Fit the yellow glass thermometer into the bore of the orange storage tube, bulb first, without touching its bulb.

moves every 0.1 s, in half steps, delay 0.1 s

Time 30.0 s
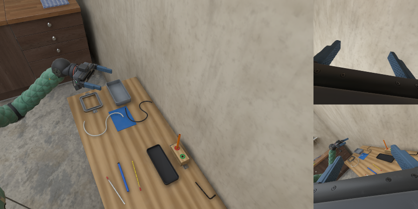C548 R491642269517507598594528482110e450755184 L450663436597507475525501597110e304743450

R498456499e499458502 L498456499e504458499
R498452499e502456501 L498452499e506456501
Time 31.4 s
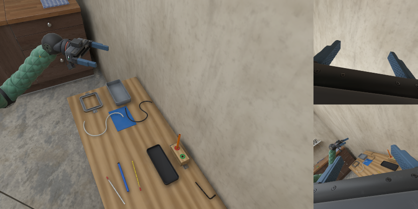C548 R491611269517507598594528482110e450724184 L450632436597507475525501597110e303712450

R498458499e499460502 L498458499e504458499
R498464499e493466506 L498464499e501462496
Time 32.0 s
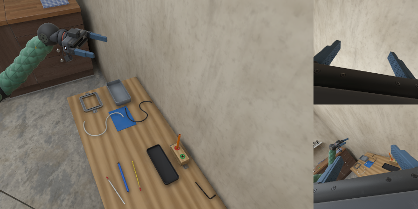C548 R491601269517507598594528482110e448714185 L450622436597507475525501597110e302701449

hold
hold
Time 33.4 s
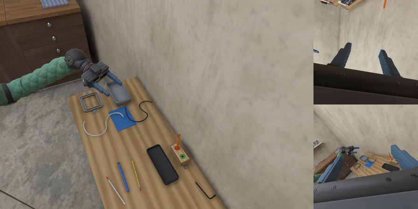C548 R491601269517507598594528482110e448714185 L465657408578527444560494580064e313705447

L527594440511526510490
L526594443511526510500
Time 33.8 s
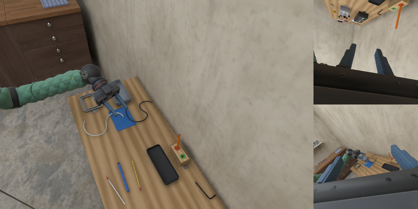C548 R491601269517507598594528482110e448714185 L471677396564537433574493567044e322709444

L521600450511524510493e550520476
L518600453511524510500e548518476
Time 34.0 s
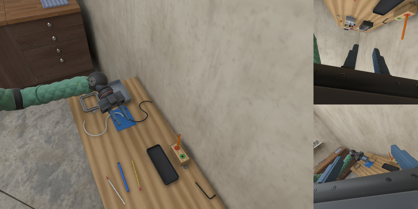C548 R491601269517507598594528482110e448714185 L474688391556542429580494560033e326710442

L515602458511524510500e546516479
L515606459509522510500
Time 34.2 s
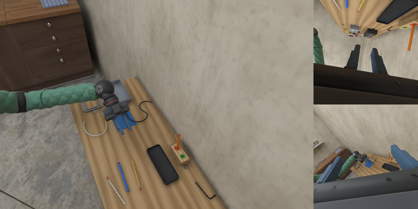C548 R491601269517507598594528482110e448714185 L476698386549546426585495552026e330712440

L514604462509522510500
L511600467508520508500
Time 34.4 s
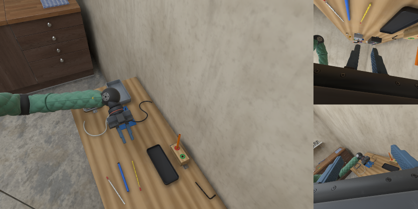C548 R491601268517507598594528482110e448714185 L478710381540550424589497545026e335714438

L507598470508518506500
L505574478507512504500
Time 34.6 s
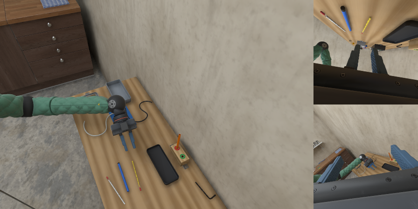C548 R491601268517507598594528482110e448714184 L480720377533553422592498538026e339715436

L503544487505506503500
L499520496
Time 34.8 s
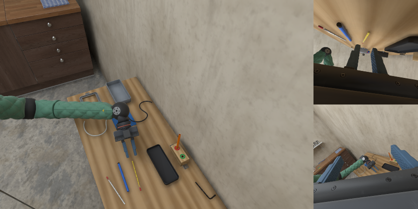C548 R491601268517507598594528482110e448714185 L481729375528556422594499533026e341716434

L498506499
hold
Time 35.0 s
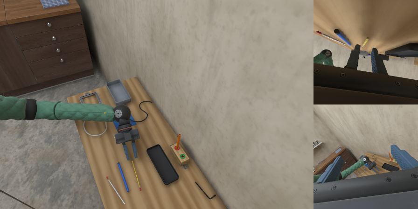C548 R491601268517507598594528482110e448714185 L481732374527557422595500532026e342717433

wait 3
L496494501
hold
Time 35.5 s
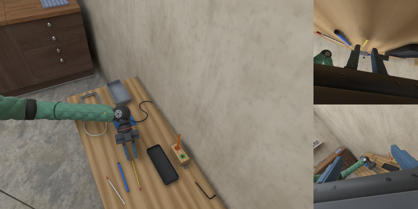C548 R491601268517507598594528482110e448714184 L481732374527557422595500533026e342717433

hold
hold
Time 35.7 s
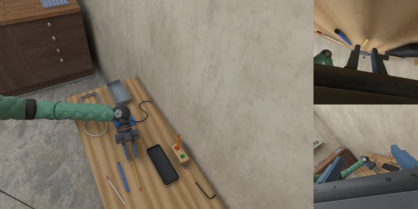C548 R491601268517507598594528482110e448714185 L481732374527557422595500533026e341716433

L498498500500502500491
L498504499
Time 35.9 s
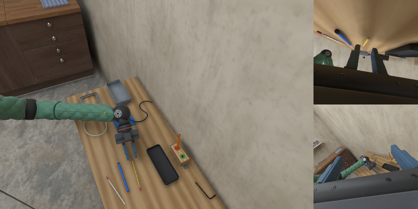C548 R491601268517507598594528482110e448714185 L481732374527557422595500533026e341716433

L500508498
L499510496e507510486
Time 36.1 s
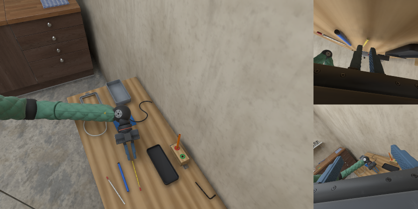C548 R491601268517507598594528482110e448714185 L481732374526557422595500532017e342716433

L499508496
L499508496
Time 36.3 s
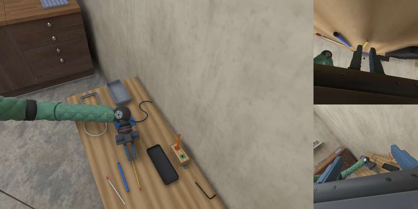C548 R491601268517507598594528482110e448714185 L481734373526557422595500532017e342717432

L500506498
L498508499
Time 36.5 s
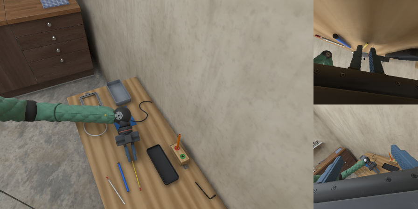C548 R491601268517507598594528482110e448714185 L481735373526557422595500532017e342718432

L498508500
L498506500
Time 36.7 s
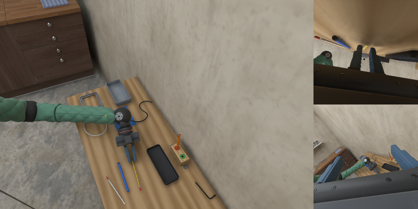C548 R491601268517507598594528482110e448714185 L481736373526557422595500532017e342718431

L498504500
L496504501
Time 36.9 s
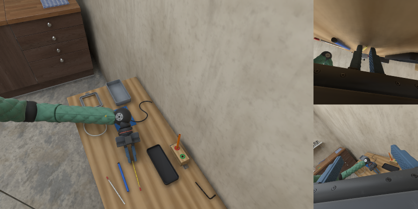C548 R491601268517507598594528482110e448714185 L481737373526557422595500532017e342718431

L496504501
L498498500
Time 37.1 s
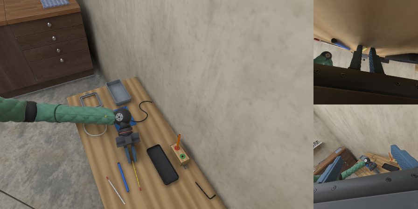C548 R491601268517507598594528482110e448714185 L481737373526557422595500532017e342718431

hold
hold
hold
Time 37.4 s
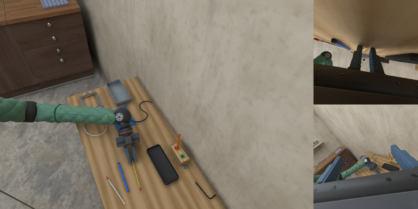C548 R491601268517507598594528482110e448714185 L481737373526557422595500532017e342718431

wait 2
L496498501500500500489
hold
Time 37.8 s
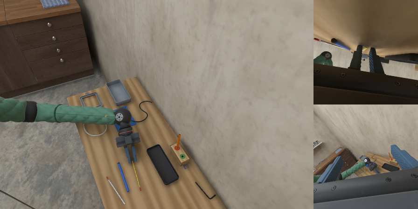C548 R491601268517507598594528482110e448714185 L481737373526557422595500532017e342718431

hold
hold
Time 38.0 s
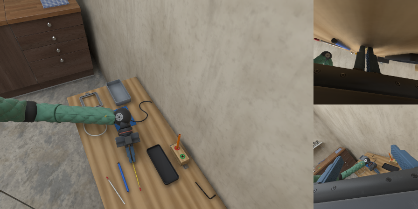C548 R491601268517507598594528482110e448714185 L481737373526557422595500532005e342718431

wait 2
L500474500502502500500
L504448501507506496500
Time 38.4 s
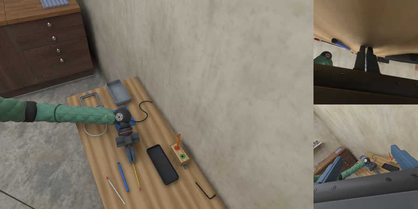C548 R491601268517507598594528482110e448714185 L481737373526557422595500532005e342718431

L513426503516514490500
L518422506522520487500
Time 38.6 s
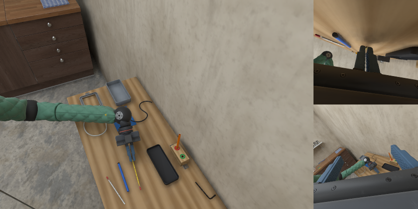C548 R491601269517507598594528482110e448714185 L482732373526558423595498530005e343717433

L522416507525524484500
L522424507525524484500
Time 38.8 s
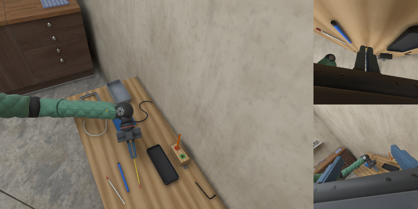C548 R491601268517507598594528482110e448714184 L484724373523563426597492523005e349713436

L522426507525524484500e566458519
L522428507527522485500e566458517
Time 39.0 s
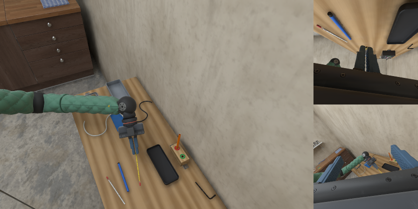C548 R491601269517507598594528482110e448714185 L486717374521568430598485514005e354708439

L522430507527522485500
L524432507527524483500
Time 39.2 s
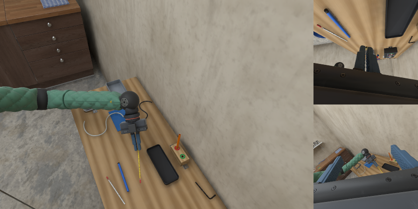C548 R491601269517507598594528482110e448714184 L489710375519573435598479504005e361704441

L524432507527524483500
L524434507527524483500
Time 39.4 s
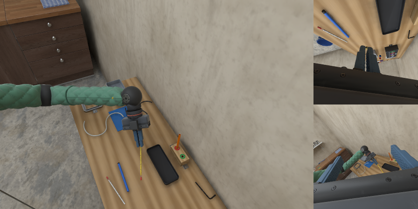C548 R491601268517507598594528482110e448714184 L491703375518578441596473494005e366699444

L523438509525522486500
L523440509525522486500
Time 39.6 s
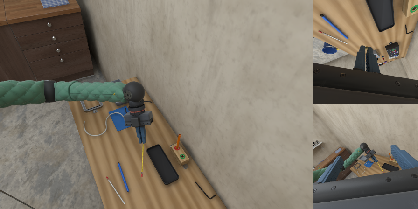C548 R491601268517507598594528482110e448714184 L494697376518583447593469483005e372693446

L524442507525522484500
L524442507527524483500
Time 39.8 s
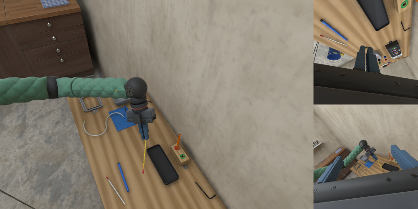C548 R491601268517507598594528482110e448714184 L497691377518586453590466473005e377688447

L525446509527524483500e549454501
L525448509527524483500e547456499
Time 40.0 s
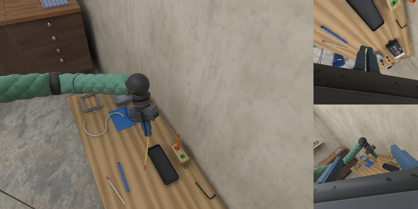C548 R491601268517507598594528482110e448714184 L500685377520589460585464462005e382682448

L526450506527524483500e543456500
L525454509527522483500
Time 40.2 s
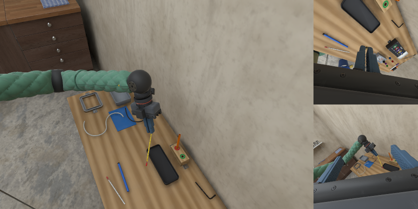C548 R491601268517507598594528482110e448714184 L503680378522592467580464452005e386678449

L525458509525522484500
L525460509525522484500
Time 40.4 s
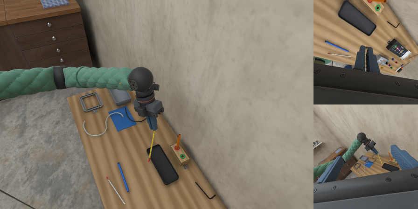C548 R491601268517507598594528482110e448714184 L505676379525593474573464442005e390673449

L527462508527524483500
L527466508527524485500
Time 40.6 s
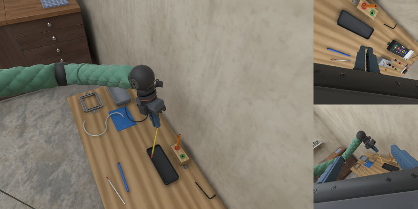C548 R491601268517507598594528482110e448714184 L508672380528594480566466433005e393668450

L527468508527522483500
L526472506527522483500
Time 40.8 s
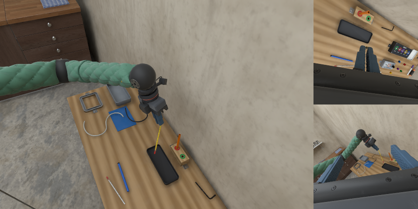C548 R491601268517507598594528482110e448714184 L511669380531594487558470425005e395664451

L526474506525522484500
L526476506525524484500
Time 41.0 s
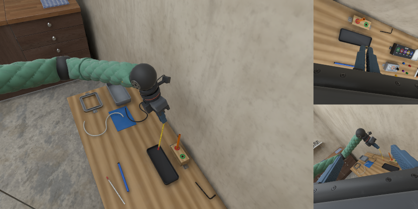C548 R491601268517507598594528482110e448714184 L515666381536593493550474417005e397660451

L527482508527524483500e516482496
L526484506527522483500
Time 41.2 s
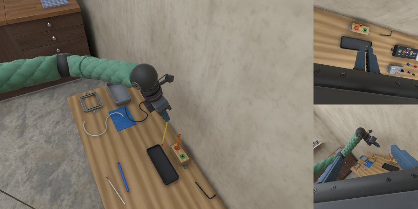C548 R491601268517507598594528482110e448714184 L518664382541591498542480411005e398657452

L526488506527522483500
L526490506525522484500
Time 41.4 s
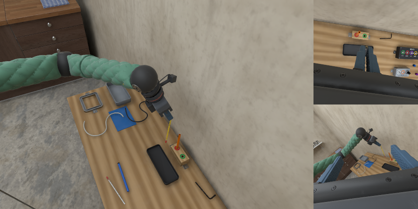C548 R491601268517507598594528482110e448714184 L521663382546589503534486407005e399655452

L522494505522520487500
L515496503516516490500
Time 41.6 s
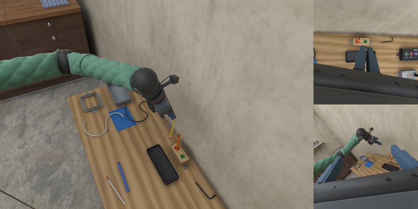C548 R491601268517507598594528482110e448714184 L524662383551586508525494404005e400653452

L507496503509508494500
hold
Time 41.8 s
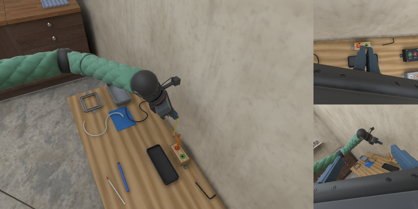C548 R491601268517507598594528482110e448714184 L526662383555583510519499402005e400652452

hold
hold
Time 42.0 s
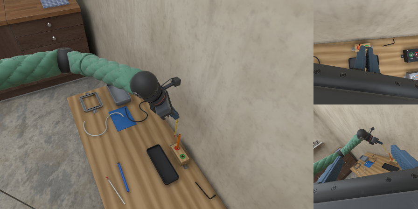C548 R491601268517507598594528482110e448714184 L526662383556582510518500402005e400651453

L499496502
L501496506
L506496507
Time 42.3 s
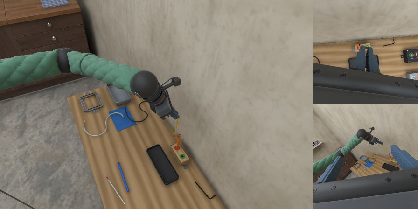C548 R491601268517507598594528482110e448714184 L526662384556582510518500402005e400651453

L506498509
L506498509
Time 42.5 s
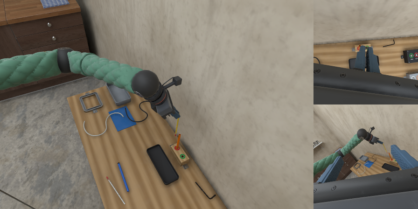C548 R491601268517507598594528482110e448714184 L527662384556582510518500402005e400651453

L506496509
L506496507
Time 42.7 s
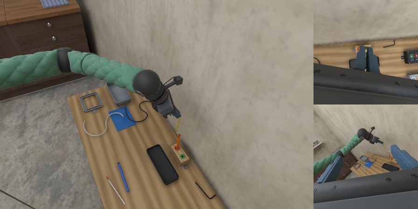C548 R491601268517507598594528482110e448714184 L528662385556582510518500402005e400651452

L506496507
L506498509
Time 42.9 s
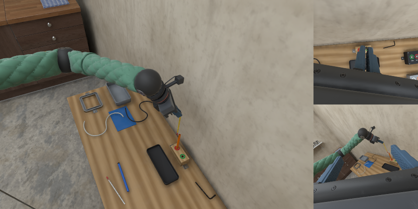C548 R491601268517507598594528482110e448714184 L529662386556582510519500402005e401651452

L506496509
L506498509
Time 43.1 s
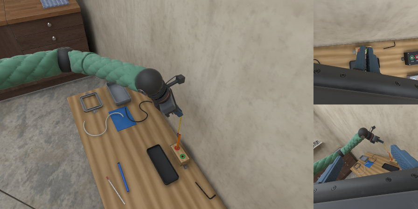C548 R491601268517507598594528482110e448714184 L530662387556582510518500402005e401651452

L506498507
L506500507
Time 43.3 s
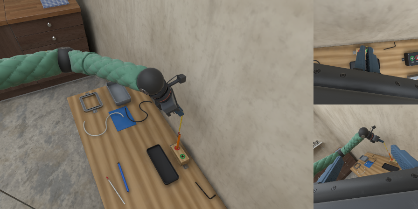C548 R491601268517507598594528482110e448714184 L531662387556582510518500402005e401650452

L503502505
L501506504
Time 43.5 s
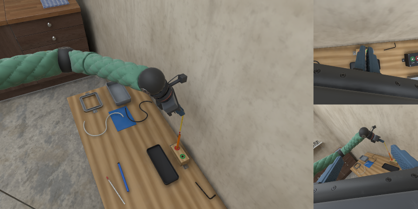C548 R491601268517507598594528482110e448714184 L532662388556582510518500402005e401650452

L499508502
L499508502
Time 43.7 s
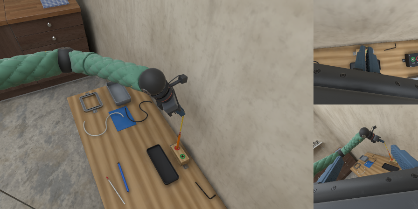C548 R491601268517507598594528482110e448714184 L532663388556582510518500402005e401650452

L497508503
L496510501
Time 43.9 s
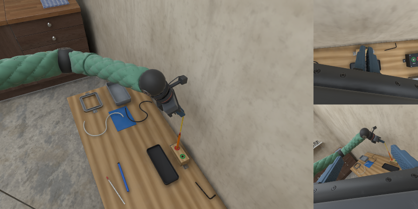C548 R491601268517507598594528482110e448714184 L533665388556582510518500402005e401651452

L496510501
L498508500e506514490
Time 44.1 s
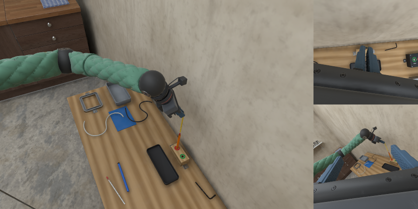C548 R491601268517507598594528482110e448714184 L532666388556582510518500402005e401652452

L498508500e506514490
L496510501e506512490
